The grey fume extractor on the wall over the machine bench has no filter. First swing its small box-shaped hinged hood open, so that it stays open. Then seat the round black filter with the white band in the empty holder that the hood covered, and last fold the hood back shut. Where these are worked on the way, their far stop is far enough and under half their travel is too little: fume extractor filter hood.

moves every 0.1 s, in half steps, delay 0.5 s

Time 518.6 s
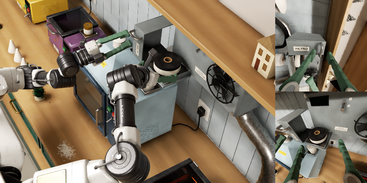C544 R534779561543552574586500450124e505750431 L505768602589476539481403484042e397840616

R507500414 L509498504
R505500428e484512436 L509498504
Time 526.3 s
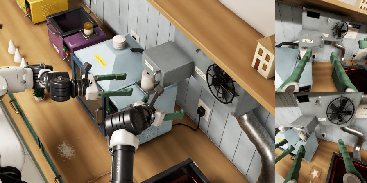C544 R537779521543553574586500450124e502758393 L505792561594514530531501405070e411831609

hold
hold
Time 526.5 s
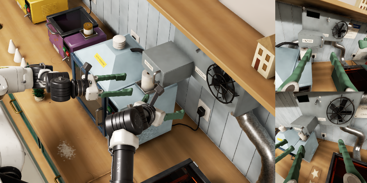C544 R537779521543553574586500450124e502758393 L505792561594514530531501405070e411831609

hold
hold
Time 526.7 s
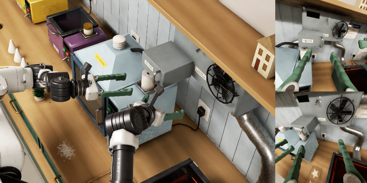C544 R537779521543553574586500450124e502758393 L505792561594514530531501405070e411831609

hold
hold
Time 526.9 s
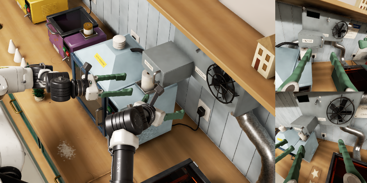C544 R537779521543553574586500450124e502758393 L505792561594514530531501405070e411831609

hold
hold
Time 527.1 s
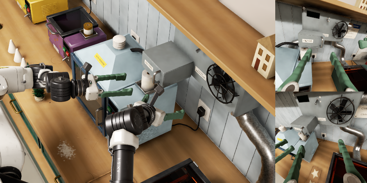C544 R537779521543553574586500450124e502758393 L505792561594514530531501405070e411831609

done
